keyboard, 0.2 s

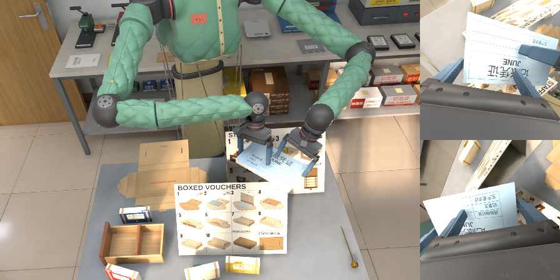R 109 1040 922, -2 95 -30, -77 18 61, 110. L 240 1037 882, -37 91 -16, -71 -17 69, 110. Base. Camera 1372, -4 72 70, 100 5 0

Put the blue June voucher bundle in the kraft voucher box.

B -1 -9 0.2
